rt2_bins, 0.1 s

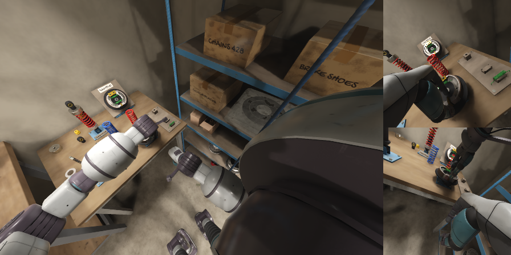R 395 -133 766, 1 0 -100, 99 -10 1, 19, tips 21 30 153, 23 85 155, 9 54 93. L 617 -75 832, -1 0 -100, -99 -16 1, 19, tips 21 -30 153, 23 -85 155, 9 -55 93. Base. Camera 124 -43 1507, 46 -34 -82, -59 -81 0

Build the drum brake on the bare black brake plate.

0 128 128 128 128 128 128 214 128 128 128 128 128 128 128 128 128 128 128 127 128 128 128 214 128 128 128 128 128 128 128 128 128 128 128 128
